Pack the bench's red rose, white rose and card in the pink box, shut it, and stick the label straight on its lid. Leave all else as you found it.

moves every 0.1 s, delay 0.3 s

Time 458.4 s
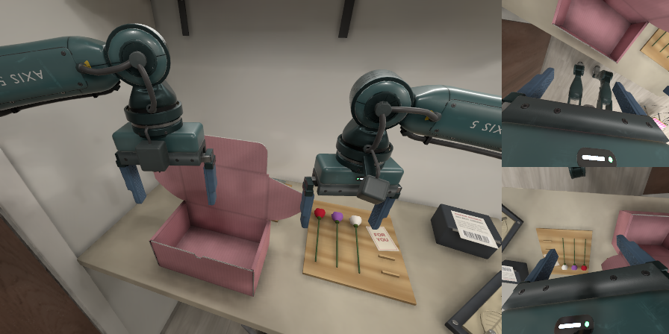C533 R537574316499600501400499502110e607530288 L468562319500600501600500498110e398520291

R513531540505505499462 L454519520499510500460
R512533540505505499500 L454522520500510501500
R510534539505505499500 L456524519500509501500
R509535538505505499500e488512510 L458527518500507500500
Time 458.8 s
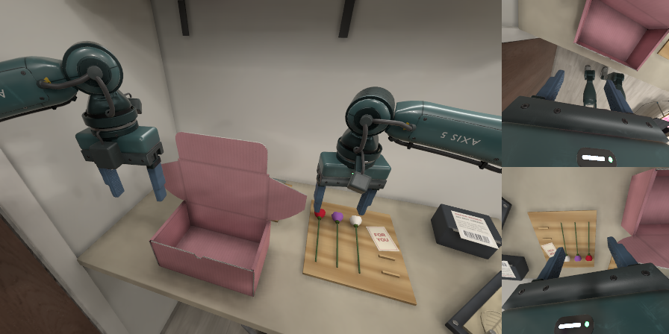C533 R545582334501600506400500509079e607536289 L448567327501600501599499487075e387527283

R509536538505505499500 L462528517501504500500
R507536537506505499500 L477518510501502501500
R505538536505505499500 L491507504
R503539534505505499500 L500500500500500500500
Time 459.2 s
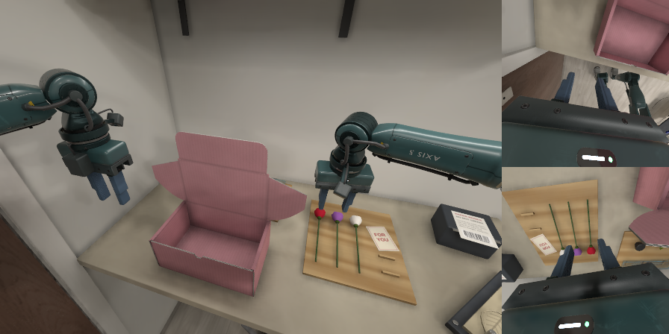C533 R550598353503599513402501518045e603541293 L426579337500600499596499472040e381533278

R501538529505505499500
R500524517
R500509507
hold
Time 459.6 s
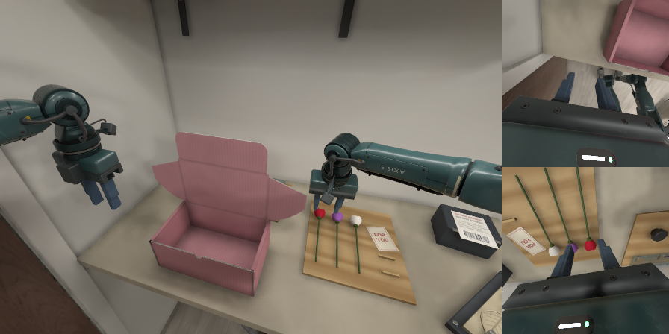C533 R552612366505598518403500525045e595549298 L420583339500600500595500470040e379535276

hold
hold
hold
R503507511500501500500
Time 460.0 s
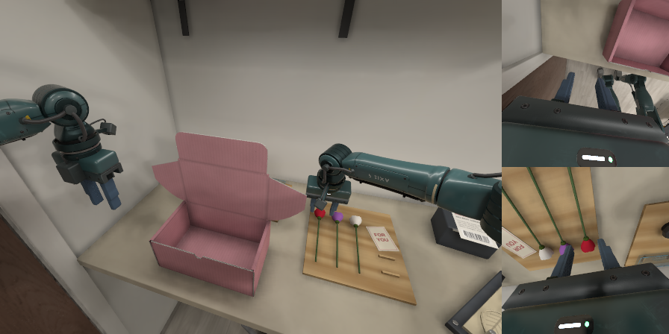C533 R552620373506597521404500528045e591552300 L420583339500600500596500471040e380535276

R506515521500502500500
R505520519
R503522512
R502521507
R502520505
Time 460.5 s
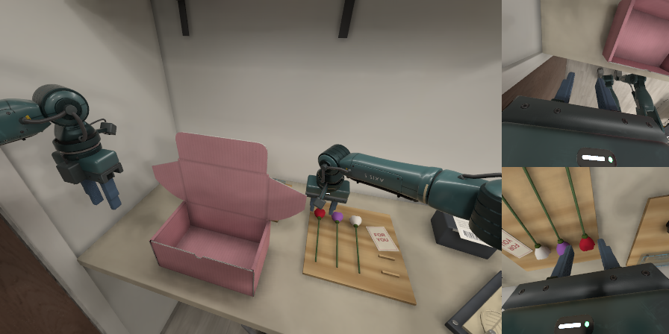C533 R553623377507597521404500530045e587554301 L420583339500600500596500471040e380535277

R501512503
hold
R500500500
R500500500500500500497
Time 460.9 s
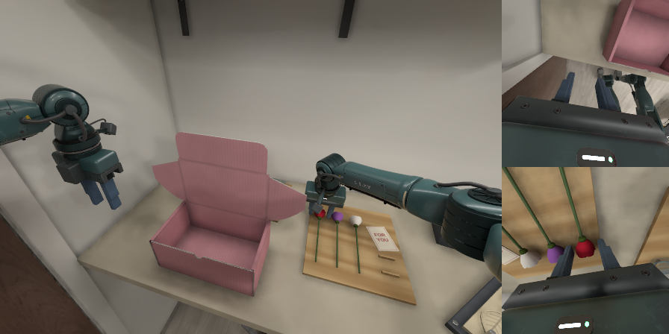C533 R554631381507598521405500530045e581559303 L420583339500600500596500471040e380535276

R500500500500500500496
R500500500500500500497
hold
R500500500500500500497
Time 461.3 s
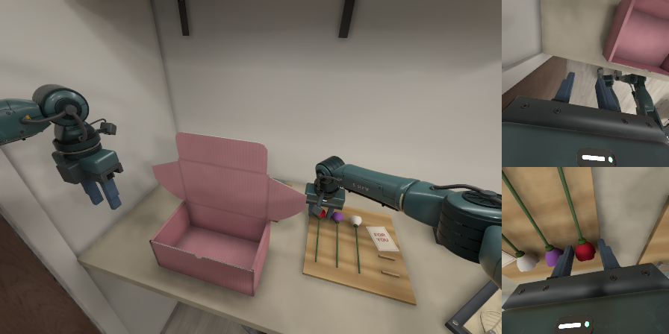C533 R554633381507597521405500530042e581560303 L420583339500600500596500471040e380535276

hold
R500500500500500500497
R500500500
R500498500
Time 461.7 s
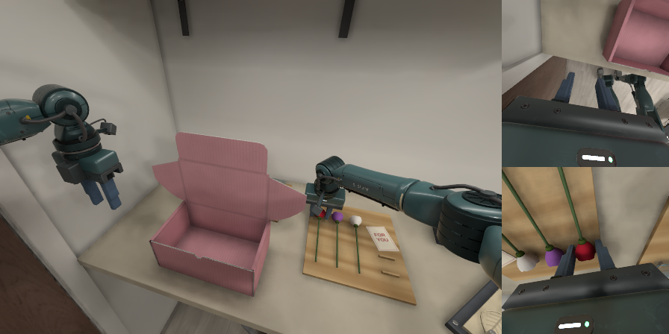C533 R554633381507597521405500530036e581560303 L420583339500600500596500471040e380535276

R501486498500500500497
R502473495
R506468487
R508471481
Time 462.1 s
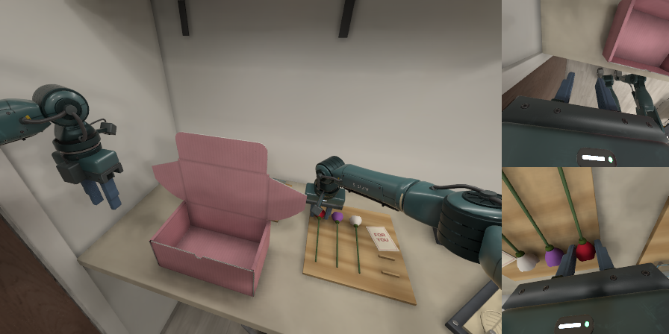C533 R554633381507597521405500530034e581560303 L420583339500600500596500471040e380535276

R507482486500500500497
R502494495500500500496
R500500500500500500508
R500500500500500500508
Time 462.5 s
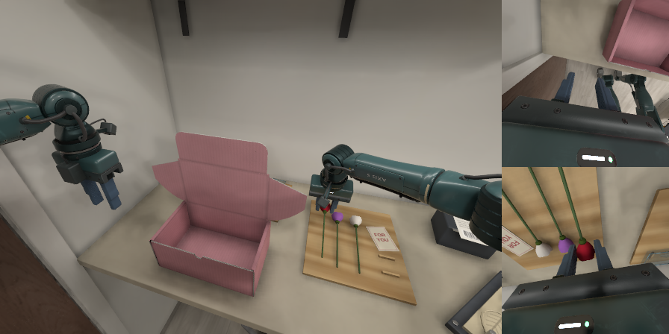C533 R556623377507597522405500530032e590553300 L420583339500600500596500471040e380535276

hold
R500500500
hold
hold
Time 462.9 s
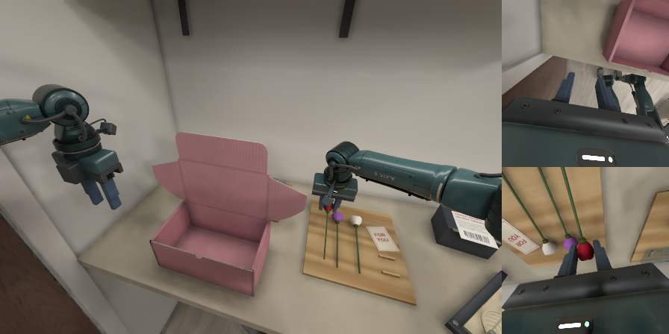C533 R557620375507597522405500530029e592552299 L420583339500600500596500471040e380535276

R500500500500500500508
R500498497500502500500
R503486484501509501500
R506473470502517502500
R503468461503521502500
R497468458502523502500
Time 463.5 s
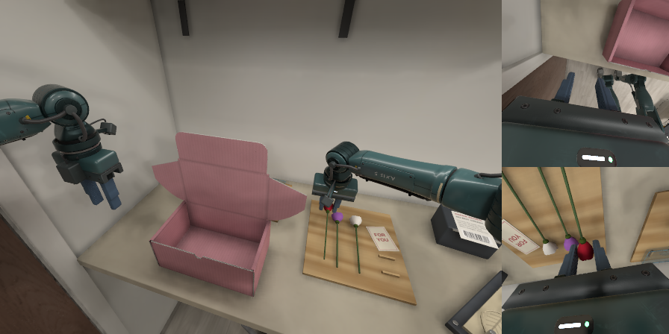C533 R557619374507597522405500531028e593552299 L420583339500600500596500471040e380535276

R489470459502524502500
R483471460502525501500
R475475463503525501500
R468478467503524502500e489488508
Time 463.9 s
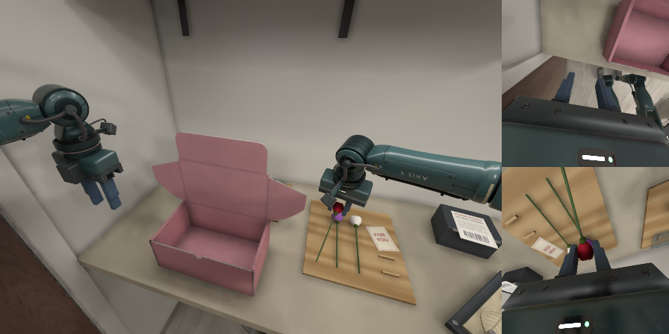C533 R558607360511597523417496555027e604546292 L420583339500600500596500471040e379535277

R460483472503524502500e479490515
R456489477503524501500e470493520
R452496484503524501500
R450500490503524502500
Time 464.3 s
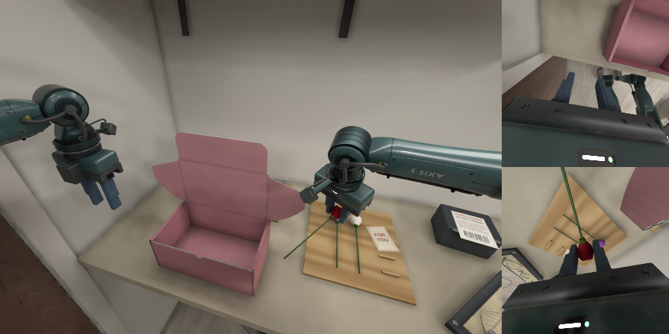C533 R549596344517596523442491581027e604541292 L420583339500600500596500471040e380535276

R450505496503524502500
R449509500503524502500
R450513504504524502500
R452517507504524502500
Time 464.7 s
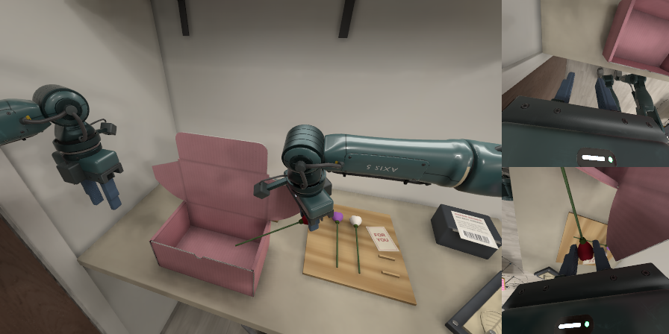C533 R529594336522595520473486595027e589539301 L420583339500600500596500471040e380535276

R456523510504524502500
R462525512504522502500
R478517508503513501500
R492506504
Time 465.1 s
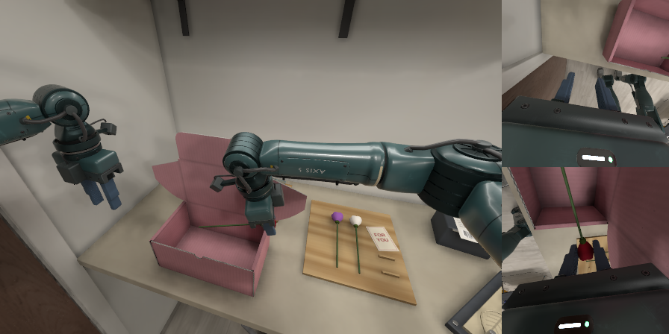C533 R510598337526595516504482598027e566543308 L420583339500600500596500471040e380535276

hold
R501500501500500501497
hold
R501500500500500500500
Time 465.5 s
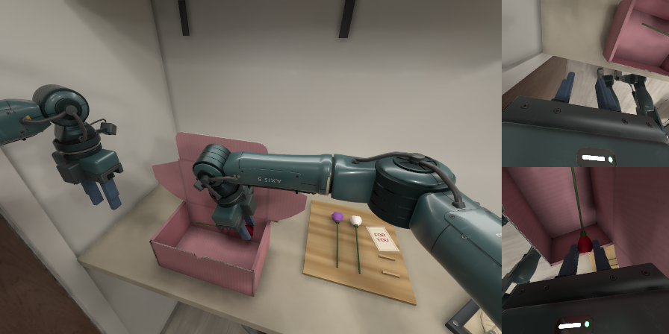C533 R497606340528595513529479593026e553548308 L420583339500600500596500471040e380535276

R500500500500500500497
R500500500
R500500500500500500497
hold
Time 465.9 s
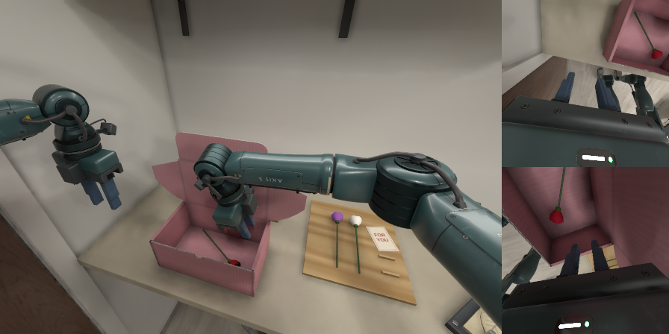C533 R497606340527595513529479593023e553548308 L420583339500600500596500471040e380535276

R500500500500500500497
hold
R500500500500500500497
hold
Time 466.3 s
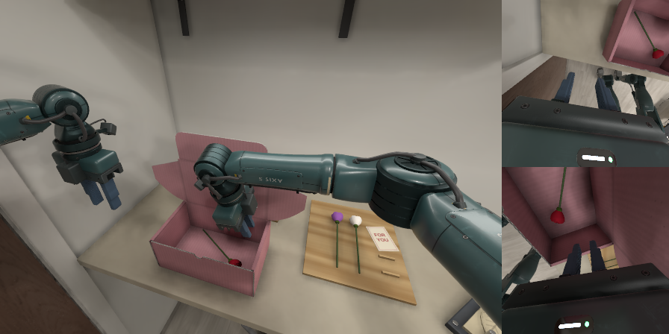C533 R497606340527595513529479593017e553548308 L420583339500600500596500471040e380535276

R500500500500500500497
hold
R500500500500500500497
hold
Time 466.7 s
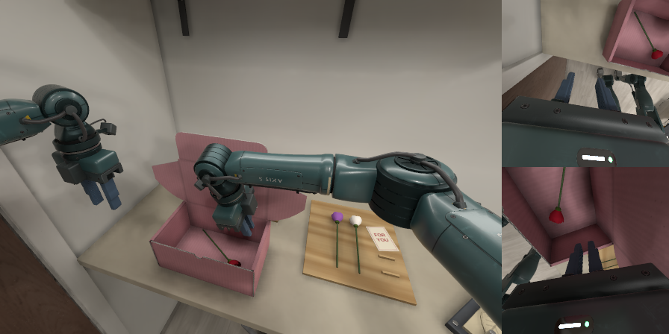C533 R497606340527595513530479593011e553548308 L420583339500600500596500471040e380535276

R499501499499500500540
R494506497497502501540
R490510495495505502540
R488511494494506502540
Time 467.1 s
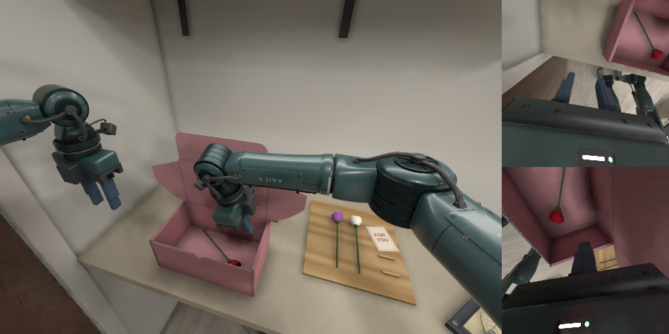C533 R497606340527595513530479593000e553548308 L420583339500600500596500471040e380535276

R488511494494505502540
R489512495494505503540
R491514495494506503537
R494515497495506502500
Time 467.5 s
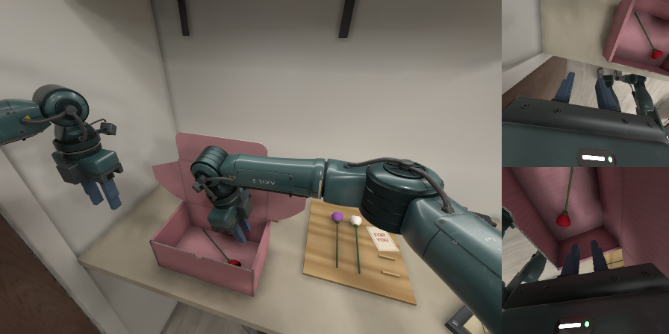C533 R494609339526596506534485593022e549551307 L420583339500600500596500471040e380535276

R496517497496507502500
R499519498497507502500
R501518499498507502500
R501510500
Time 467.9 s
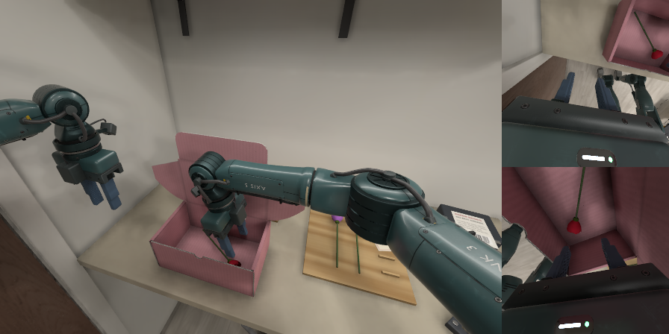C533 R490615336523597494543495590063e545555306 L420583339500600500596500471040e380535276

R500503500
R499500500500500500500
R500500500
R500503500499501500500
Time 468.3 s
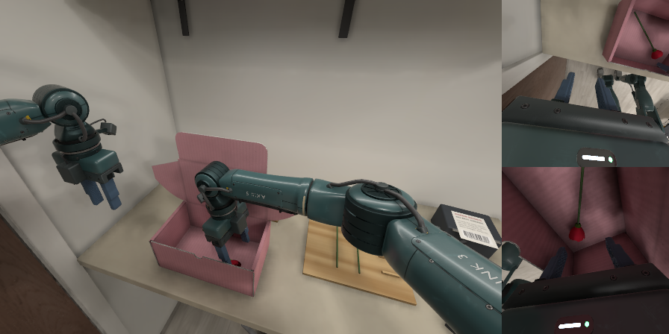C533 R490622336520597489551500586073e545559305 L420583339500600500596500471040e380535276

R499511499499504501500
R498519498498506501500
R499521498498506501500
R499520498499506501500
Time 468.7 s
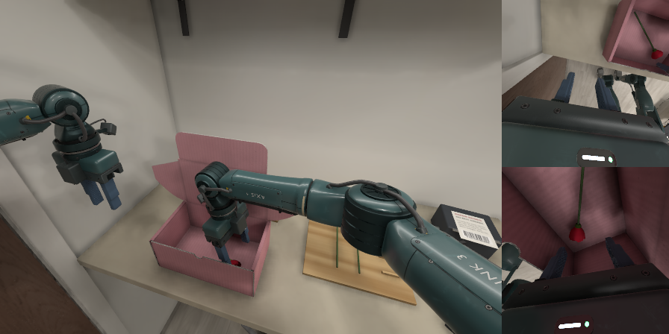C533 R490622336520597488551500586073e544559305 L420583339500600500596500471040e380535276

R500518499500505501500
R500515499500504500500
R500508500
R500503500
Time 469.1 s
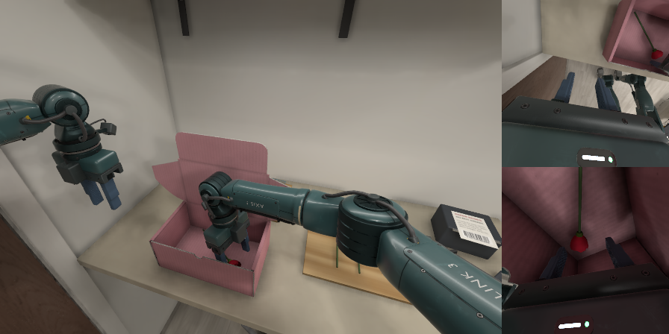C533 R489629335517597485558503582073e543564304 L420583339500600500596500471040e380535276

hold
R500500500500500500497
hold
hold
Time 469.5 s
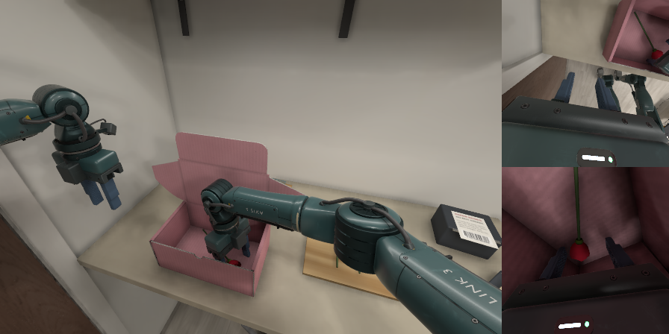C533 R489634335516597484562503579073e542566303 L420583339500600500596500471040e380535276

R500500500500500500497
hold
R500500500500500500497
hold
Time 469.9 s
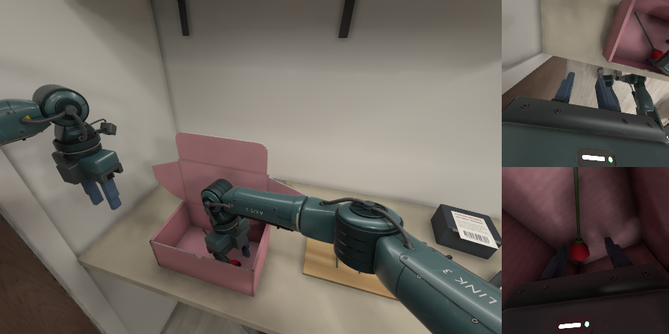C533 R489634335516597484562503579070e542566303 L420583339500600500596500471040e380535276

R500500500500500500497
hold
R500500500500500500497
hold
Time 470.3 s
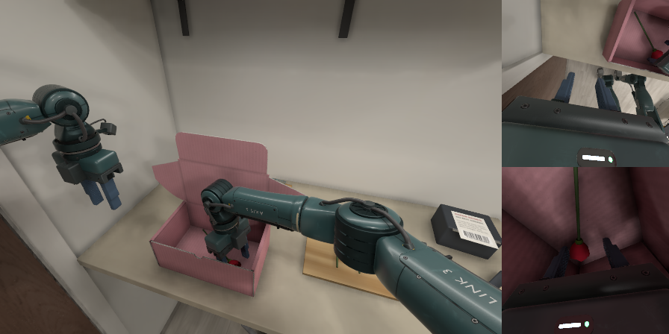C533 R489634335516597484562503579064e542566303 L420583339500600500596500471040e380535276

R500500500500500500497
hold
R500500500500500500497
hold
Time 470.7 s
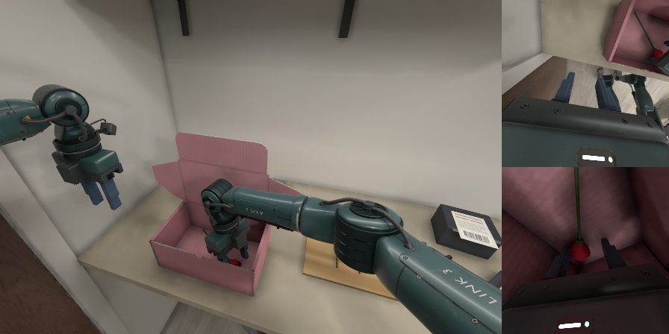C533 R489634335516597484562503579055e542566303 L420583339500600500596500471040e380535276

R500500500500500500497
hold
R500500500500500500497
hold
